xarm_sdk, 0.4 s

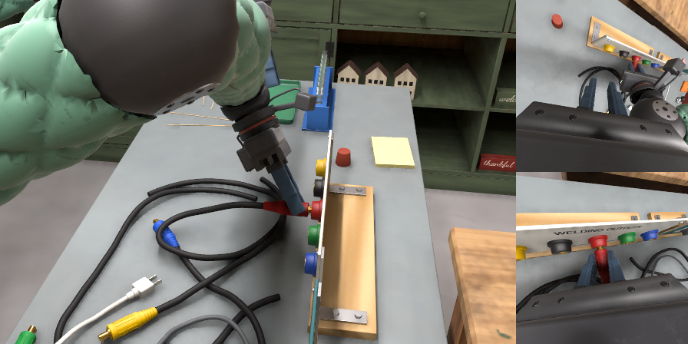R 699 -377 84, 9 -63 -77, -64 -63 44, 21. L 783 -205 204, -4 -48 -88, -65 -65 38, 21. Camera 211 -930 625, 50 67 -55, 80 -60 0
right.set_servo_cartesian([699.1, -376.9, 84.4, 150.4, -27.3, -30.8])
right.set_gripper_position(160)
left.set_servo_cartesian([782.9, -205.0, 203.8, 156.6, -16.7, -37.9])
left.set_gripper_position(164)

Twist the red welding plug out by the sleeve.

right.set_servo_cartesian([697.2, -375.7, 84.3, 149.8, -27.1, -30.6])
right.set_gripper_position(0)
left.set_servo_cartesian([783.4, -205.7, 203.2, 156.6, -16.7, -37.9])
